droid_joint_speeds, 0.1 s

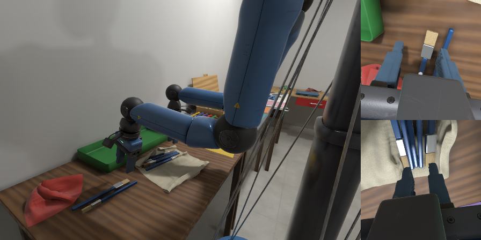R joints -24 9 87 0 -96 -55, 458 -49 81, 0 -1 -100, 98 -19 0, 24. L joints 1 -2 98 0 -83 -99, 477 226 77, 23 1 -97, -96 14 -23, 50. Torso joints 776. Base. Camera -2 626 456, 50 -80 -32, -84 -54 4

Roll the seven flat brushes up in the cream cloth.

[-0.13, 0.31, -0.48, 0.00, 0.15, 0.39, 0.75, -0.36, 0.39, -0.49, -0.05, -0.22, 0.30, 0.47, 0.000, 0.000, 0.000, 0.00]
